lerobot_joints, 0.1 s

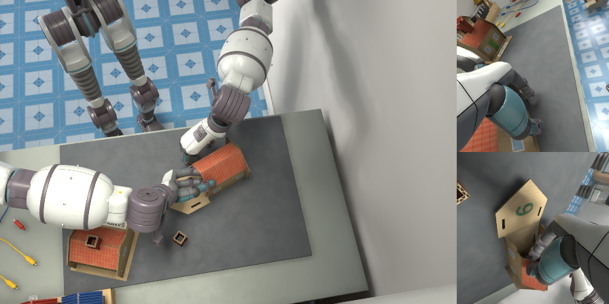R joints 71 34 -82 84 -62 63 -7, 654 49 955, 25 89 -37, -80 -3 -60, 0, tips 20 48 152, 29 65 153, 6 65 154. L joints 39 37 -45 107 68 -80 -41, 538 96 894, 0 14 -99, -3 99 14, 30, tips 21 -33 153, 30 -83 154, 6 -83 154. Torso joints 569. Base. Camera 979 -133 2147, -29 22 -93, 53 85 3
{"right_j1.pos": 70.8, "right_j2.pos": 34.1, "right_j3.pos": -82.1, "right_j4.pos": 84.4, "right_j5.pos": -62.4, "right_j6.pos": 63.1, "right_j7.pos": -7.0, "right_grip.pos": 0, "right_thumb_x.pos": 20.2, "right_thumb_y.pos": 47.7, "right_thumb_z.pos": 152.3, "right_index_x.pos": 28.5, "right_index_y.pos": 64.6, "right_index_z.pos": 153.4, "right_middle_x.pos": 5.5, "right_middle_y.pos": 65.0, "right_middle_z.pos": 153.9, "left_j1.pos": 39.4, "left_j2.pos": 37.2, "left_j3.pos": -45.2, "left_j4.pos": 106.7, "left_j5.pos": 68.0, "left_j6.pos": -79.9, "left_j7.pos": -40.8, "left_grip.pos": 25, "left_thumb_x.pos": 21.4, "left_thumb_y.pos": -32.6, "left_thumb_z.pos": 153.3, "left_index_x.pos": 29.7, "left_index_y.pos": -83.4, "left_index_z.pos": 154.2, "left_middle_x.pos": 5.5, "left_middle_y.pos": -83.3, "left_middle_z.pos": 154.2, "t1.pos": 568.6, "forward.pos": 0.0, "left.pos": 0.0, "turn_left.pos": 0.0}

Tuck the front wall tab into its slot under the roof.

{"right_j1.pos": 70.8, "right_j2.pos": 34.0, "right_j3.pos": -82.1, "right_j4.pos": 84.3, "right_j5.pos": -62.4, "right_j6.pos": 63.2, "right_j7.pos": -6.9, "right_grip.pos": 0, "right_thumb_x.pos": 27.7, "right_thumb_y.pos": 80.8, "right_thumb_z.pos": 137.1, "right_index_x.pos": 28.8, "right_index_y.pos": 47.4, "right_index_z.pos": 145.3, "right_middle_x.pos": 6.6, "right_middle_y.pos": 55.0, "right_middle_z.pos": 149.1, "left_j1.pos": 39.4, "left_j2.pos": 37.1, "left_j3.pos": -45.3, "left_j4.pos": 106.3, "left_j5.pos": 67.8, "left_j6.pos": -79.7, "left_j7.pos": -41.1, "left_grip.pos": 26, "left_thumb_x.pos": 21.5, "left_thumb_y.pos": -32.7, "left_thumb_z.pos": 153.9, "left_index_x.pos": 29.7, "left_index_y.pos": -83.5, "left_index_z.pos": 154.2, "left_middle_x.pos": 5.2, "left_middle_y.pos": -83.5, "left_middle_z.pos": 154.4, "t1.pos": 568.4, "forward.pos": -0.1, "left.pos": 0.1, "turn_left.pos": 0.0}
